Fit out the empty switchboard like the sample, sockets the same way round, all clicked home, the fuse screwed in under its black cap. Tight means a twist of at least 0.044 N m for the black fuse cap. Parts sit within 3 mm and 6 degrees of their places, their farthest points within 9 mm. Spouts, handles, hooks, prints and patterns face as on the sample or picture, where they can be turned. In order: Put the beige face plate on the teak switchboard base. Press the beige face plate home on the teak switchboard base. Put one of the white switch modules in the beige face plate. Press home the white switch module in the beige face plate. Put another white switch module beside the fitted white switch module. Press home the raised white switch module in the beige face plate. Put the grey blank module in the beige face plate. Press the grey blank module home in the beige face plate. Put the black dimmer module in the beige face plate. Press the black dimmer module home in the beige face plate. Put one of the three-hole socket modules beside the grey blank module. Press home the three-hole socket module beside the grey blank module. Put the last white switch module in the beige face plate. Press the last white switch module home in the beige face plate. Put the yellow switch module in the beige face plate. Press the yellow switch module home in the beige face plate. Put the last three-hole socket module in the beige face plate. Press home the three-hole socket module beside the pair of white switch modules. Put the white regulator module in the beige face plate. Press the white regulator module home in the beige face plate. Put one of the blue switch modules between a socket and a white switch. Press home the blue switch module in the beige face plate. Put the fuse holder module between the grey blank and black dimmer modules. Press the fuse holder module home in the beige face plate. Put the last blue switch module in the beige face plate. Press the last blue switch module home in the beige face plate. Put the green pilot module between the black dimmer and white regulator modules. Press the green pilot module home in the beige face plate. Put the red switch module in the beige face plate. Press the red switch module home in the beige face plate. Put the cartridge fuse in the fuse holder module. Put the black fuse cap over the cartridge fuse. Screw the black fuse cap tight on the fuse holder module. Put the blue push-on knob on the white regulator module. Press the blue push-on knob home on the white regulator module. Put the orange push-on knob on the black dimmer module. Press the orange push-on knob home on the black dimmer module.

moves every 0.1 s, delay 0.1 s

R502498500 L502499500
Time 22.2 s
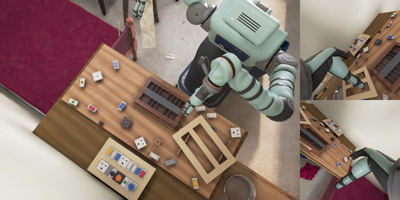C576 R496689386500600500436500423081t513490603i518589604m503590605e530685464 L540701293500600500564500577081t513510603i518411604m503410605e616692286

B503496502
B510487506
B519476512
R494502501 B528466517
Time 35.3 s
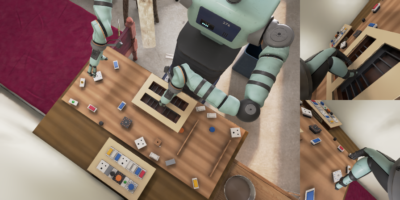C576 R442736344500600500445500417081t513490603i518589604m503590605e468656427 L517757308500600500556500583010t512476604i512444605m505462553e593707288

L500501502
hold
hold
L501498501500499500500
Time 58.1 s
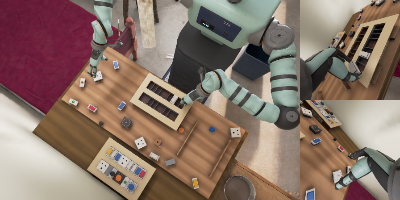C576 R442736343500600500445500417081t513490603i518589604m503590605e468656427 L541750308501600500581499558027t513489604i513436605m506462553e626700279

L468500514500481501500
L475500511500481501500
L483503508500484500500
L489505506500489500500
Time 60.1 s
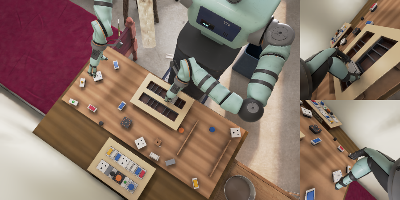C576 R442736344500600500445500417081t513490603i518589604m503590605e468656427 L524757314500600500555500583027t512489604i513436605m506462553e594701286

L501499501
hold
hold
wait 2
L502499500
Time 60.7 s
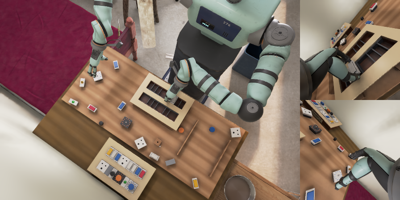C576 R442736344500600500445500417081t513490603i518589604m503590605e468656427 L524757314500600500555500583027t512489604i513436605m506462553e594702287

hold
L502498500
L502498500
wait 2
L501502501
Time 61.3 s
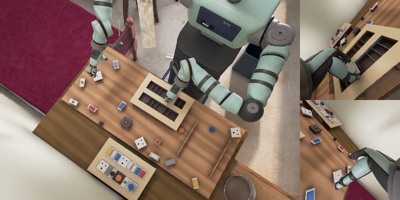C576 R442736344500600500445500417081t513490603i518589604m503590605e468656427 L524757314500600500555500583027t512489604i513436605m506462553e594702286

L501505501500499500500t500490499i501510498
Lt500497500i500503500
L502500500500499500500t500501500i500499500
Lt500501500i500499500
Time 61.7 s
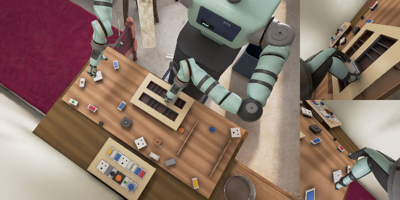C576 R442736344500600500445500417081t513490603i518589604m503590605e468656427 L524758314500600500554500584027t512489604i512436605m506462553e594703287

Lt500502500i500498500
Lt500502500i500498500
Lt500505500i500494500m500500501
Li500493500m500501505
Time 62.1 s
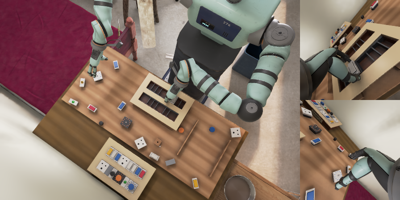C576 R442736344500600500445500417081t513490603i518589604m503590605e468656427 L524759314500600500554500584031t512491604i512434605m506462553e594702287

L501497501t500502500m500500505
L502491501m500500505
L503485501t500496500i500503500m500500506
L503488501t500491500i500509500
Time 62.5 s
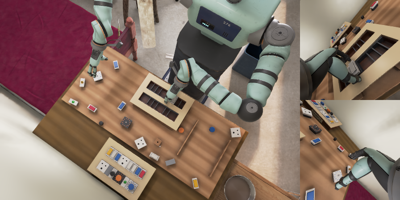C576 R442736344500600500445500417081t513490603i518589604m503590605e468656427 L524757314500600500554500584037t512495604i512427605m505463558e594701287

L502494501t500488500i500512500
Lt500489500i500512500
Lt501490500i501513500
Lt501491500i501511500
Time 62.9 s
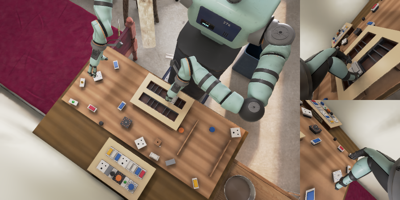C576 R442736344500600500445500417081t513490603i518589604m503590605e468656427 L525754314500600500554500584020t512484605i512439606m506463563e594699286

Lt500490500i500506500
Lt500498499i500504499m500500499
Lt500494498i501509497m500500498
Lt500498500i500501500m499500500
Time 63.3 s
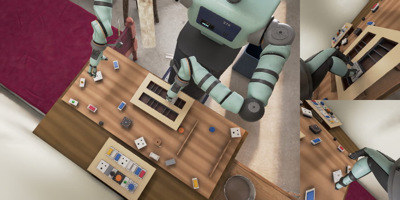C576 R442736344500600500445500417081t513490603i518589604m503590605e468656427 L525754314500600500554500584005t513474604i513449605m506463563e594699286

Lt500497500i500502500
L502498500500501500500t501494499i501504499m500500498
Lt500500501i500498501m501500500
Lm500500501
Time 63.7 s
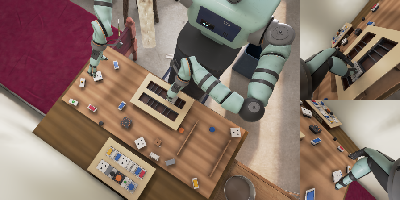C576 R442736344500600500445500417081t513490603i518589604m503590605e468656427 L525754314500600500554500584000t513470604i514454604m505463562e594699286

hold
hold
L501499501
L501500501
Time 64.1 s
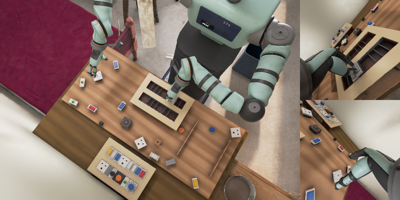C576 R442736344500600500445500417081t513490603i518589604m503590605e468656427 L525754314500600500555500584002t513472605i513450606m505463563e594699286

L502502501
L502504501
L502506501
L502507501t500500499
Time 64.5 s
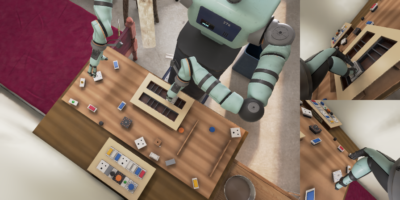C576 R442736344500600500445500417081t513490603i518589604m503590605e468656427 L525756315500600500555500584003t513472605i513450606m505463563e594700286

L502508500
L502509500
L502511500t500499500i499498500
L502512501
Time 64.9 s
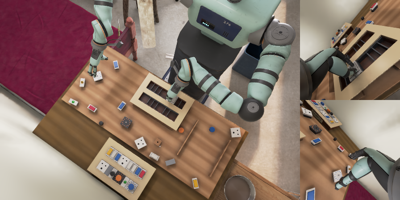C576 R443736344500600500445500417081t513490603i518589604m503590605e468656427 L525757315499600499555501584002t513472604i514452605m505463563e594702286

L502512500501500499500i499497500
hold
Lt500497499i500502499
L502509499t501495499i501504499m500500499
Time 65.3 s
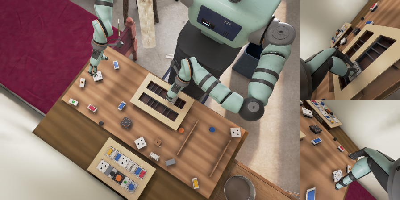C576 R443736344500600500445500417081t513490603i518589604m503590605e468656426 L525757315499600500555501584002t512471604i513450605m505463563e594702286

L502499498500500500500t500502500i500498500
L502489495499501500500t500514501i499485501
L501486486499503500500t500523501i499476501m500501500
L502490477499505500500t500521500i499480500
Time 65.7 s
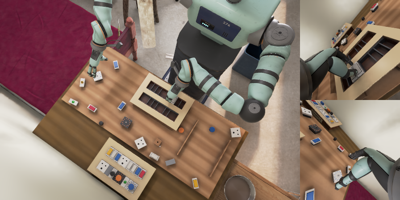C576 R442736343500600500445500417081t513490603i518589604m503590605e468656426 L525755313500600499556501583013t513478605i513442605m505463562e595701286

L503495464499508499500i500489500
L501497454499510499500
L500498449498513499500
L500499447497516498500
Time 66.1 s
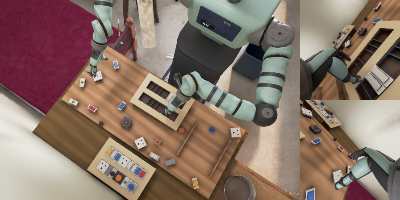C576 R443736344500600500445500417081t513490603i518589604m503590605e468656427 L525753296501600498566500575037t513495604i513426606m505464562e606701282

L501499447497517498500
L501498448497518498500
L501499449497519498500
L501499449497518499500
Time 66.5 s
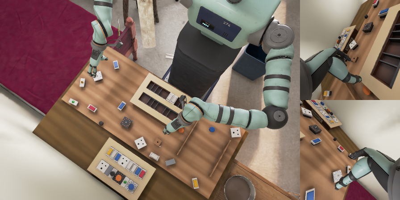C576 R442736343500600500445500417081t513490603i518589604m503590605e468656427 L525753272504600494584500555038t513495604i513426606m505464562e616702280

L501500448497516499500
L500501448496514499500
L500506453497512499500
L500510461498509500500
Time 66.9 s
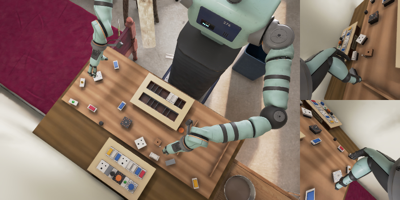C576 R442736343500600500445500417081t513490603i518589604m503590605e468656427 L524754248504599489594500534038t513495604i513426606m505464562e616704280

L500512472498506500500
L501514483498504500500
L501511493499502500500
L500505500
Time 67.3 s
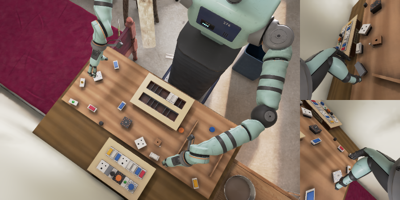C576 R442736343500600500445500417081t513490603i518589604m503590605e468656427 L524760237503599487597500526038t513495604i513426606m505464562e610709282

L501501502
L501500502
hold
hold
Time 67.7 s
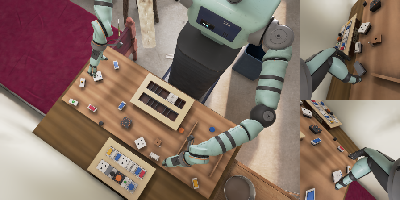C576 R442736343500600500445500417081t513490603i518589604m503590605e468656427 L524762237503599486597500526038t513495604i513426606m505464562e609710283

hold
hold
hold
L501498502
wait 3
L501503501
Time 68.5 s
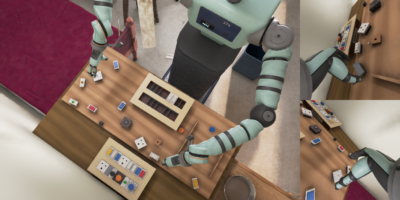C576 R442736343500600500445500417081t513490603i518589604m503590605e468656427 L524761237503599487597500526038t513495604i513426606m505464562e609710283

L501508501
L501510501
L501509501t500496500i500501500
L501506500t500494500i500504500
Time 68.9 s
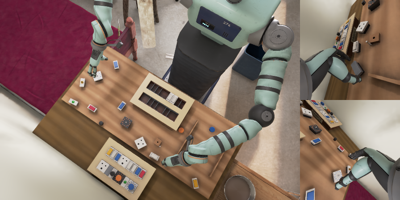C576 R442736343500600500445500417081t513490603i518589604m503590605e468656427 L524765237503599487597500526038t513495604i513426606m505464562e609711283

L501503501t500494500
L501501501t500495500i500504500
L501501501t500496500i500504500
Lt500497500i500504500
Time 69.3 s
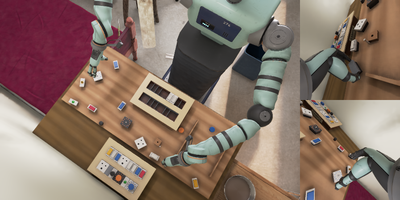C576 R442736343500600500445500417081t513490603i518589604m503590605e468656427 L524767237503599487597500526030t513489604i513430606m505464562e608713284

Lt500497500i500505500
Lt500499500i500502500
Lt501494499i501506499m500500499
L502498501t501489499i501510499m500500497
L502497501t501488498i501511498
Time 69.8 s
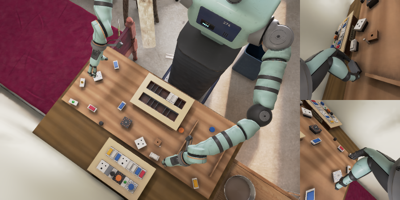C576 R442736343500600500445500417081t513490603i518589604m503590605e468656427 L524768237503599487597500526026t513487604i513434605m505464562e608713284

L501492501t500487498i501513498m500500497
L501485502m500500497
L499473507500499500500
L497464514500497500500t501487498m500500497
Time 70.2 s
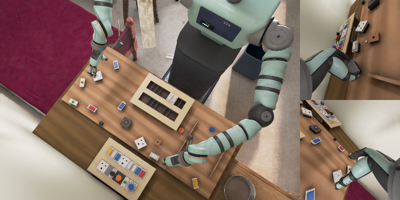C576 R442736343500600500445500417081t513490603i518589604m503590605e468656427 L524764238504599487597500526025t513486604i513434605m505464558e609712283

L493468526500495500500
L490476536500492500500
L487486544500489500500m501500498e495485499
L485494549500487500500
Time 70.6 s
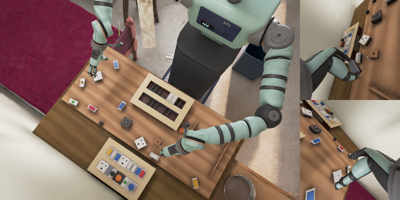C576 R442736344500600500445500417081t513490603i518589604m503590605e468656427 L520752250505599486593500536025t513486604i513434605m505464555e611704281

L484498551501484500500
L483499552501482500500m500499499
L484498551501481500500
L485498551501481500500
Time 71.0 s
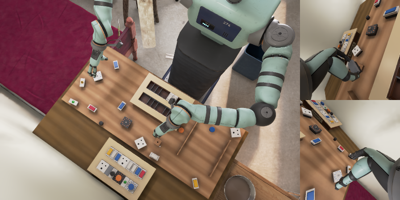C576 R442736343500600500445500417081t513490603i518589604m503590605e468656427 L512751273508599488582500557025t513486604i513434605m506463553e604700283

L485499551500482500500
L484498550500483500500
L485499548500486500500
L487500545500489500500
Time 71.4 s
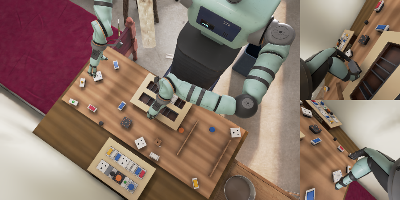C576 R442736344500600500445500417081t513490603i518589604m503590605e468656427 L505751295511599491564500577025t513486604i513434605m506463553e588698290

L490503535501492501500
L494505524501494501500
L498505513
L500503505
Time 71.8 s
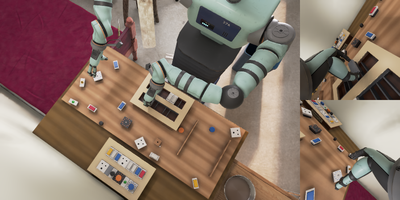C576 R442736344500600500445500417081t513490603i518589604m503590605e468656427 L501753309512599492555500583025t513486604i513434605m506463553e576697298

L501501501
L501499500500500500500
hold
hold
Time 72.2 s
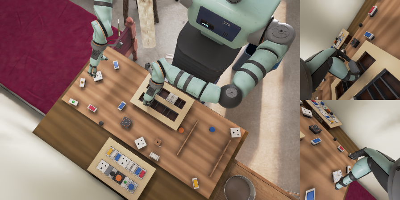C576 R442736343500600500445500417081t513490603i518589604m503590605e468656427 L500754309512599492555500583025t513486604i513434605m506463553e575698299

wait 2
L502499499
hold
L502498500
L502498500
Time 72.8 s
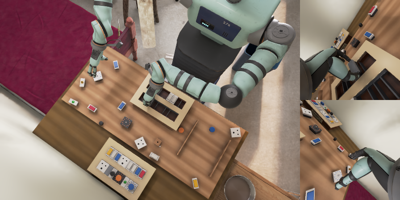C576 R442736344500600500445500417081t513490603i518589604m503590605e468656427 L500755309512599492555500583025t513486604i513434605m506463553e575698299

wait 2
L502500501
L502502501500499500500
L501503501
L501502501
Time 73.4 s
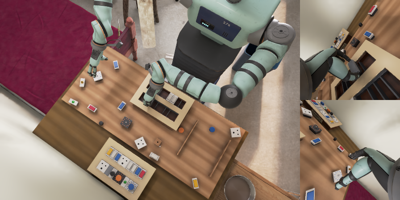C576 R442736344500600500445500417081t513490603i518589604m503590605e468656427 L501755309512599492555500584025t513486604i513434605m506463553e575698299

L502502501
L502502501
L502501500
hold
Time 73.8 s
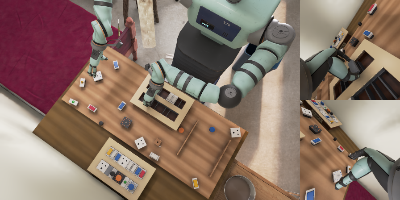C576 R442736344500600500445500417081t513490603i518589604m503590605e468656427 L501757309512599492554500584025t513486604i513434605m506463553e575699299

hold
hold
L501501501
L501504501500500499500t502490499i501509499
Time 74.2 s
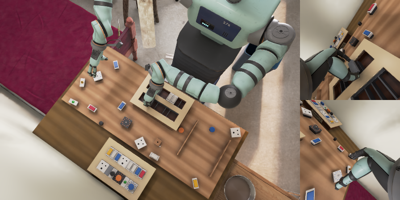C576 R442736344500600500445500417081t513490603i518589604m503590605e468656427 L501757309512599492554500584025t513486604i513434605m506463553e575700299

Lt500497500i500503500
Lt500501500i500499500
Li500499500
Lt500502500i500498500
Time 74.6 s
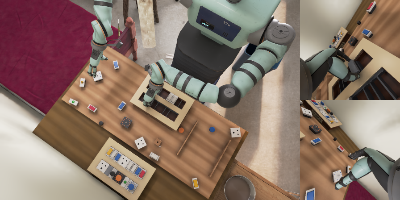C576 R442736344500600500445500417081t513490603i518589604m503590605e468656427 L501759309513599492554499584027t513488604i513433605m506463553e574700300

Lt500502500i500498500
Lt500506500i500495500m500500501
Lm500501505
L501496500500500501500m500501506
L502491500502500504500t500502500m500501506
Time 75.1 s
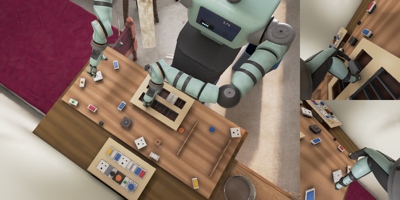C576 R442736344500600500445500417081t513490603i518589604m503590605e468656427 L501759309513599492554499584034t513492604i513428605m506463555e574700300

L503487499504500507500t500496500i500503500m499500505
L504490498505500508500t500490500i500508500
L503494499505500508500t500488500i500512500
Lt500489500i500512500
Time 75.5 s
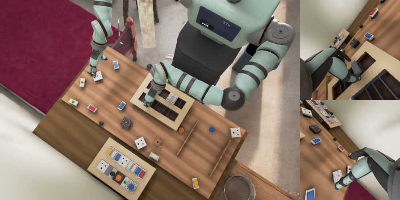C576 R442736344500600500445500417081t513490603i518589604m503590605e468656427 L501755309504600497554500584030t513490604i513430605m505464562e578700296

Lt500501500i500502500
Lt500496499i500506499m500500499
Lt500497500i500505500m500500501
Lm500500501
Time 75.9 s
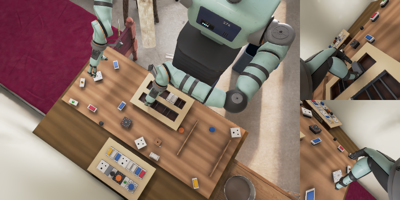C576 R442736344500600500445500417081t513490603i518589604m503590605e468656427 L501755309500600500554500584019t513483604i513439605m505464562e580700295

Lt500497500i500502500
Lt500496499i500505499m500499500
Lt500499500i499500500
L502500501500501501500t500498500i500503500
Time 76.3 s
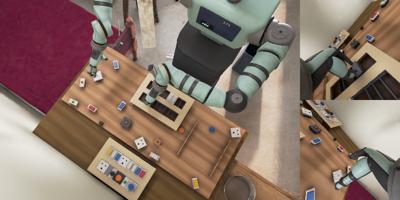C576 R442736343500600500445500417081t513490603i518589604m503590605e468656427 L501755309500600500554500584010t513477604i513446605m505464562e580700295

L502502501t500500501i500498500
L502504500500500500500
L501506500
L501508501
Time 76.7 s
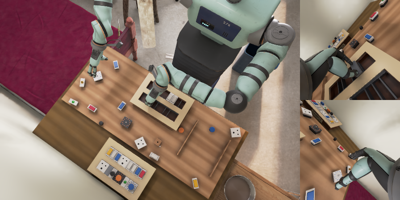C576 R442736344500600500445500417081t513490603i518589604m503590605e468656427 L501756309500600500555500584010t513477605i513445605m505463562e580701295

L502510500
L502510500t500501500
L502512500
L501513499t500502500
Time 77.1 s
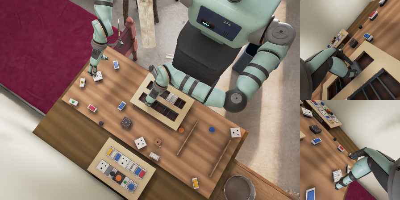C576 R443736344500600500445500417081t513490603i518589604m503590605e468656427 L501758309500600500555500583010t513476604i513444605m505463562e580703295

Lt500503500i500500501
Lt500501500i500499500
Lt501495499i501503499m500500499
L502510500t501493499i501505499m500500498
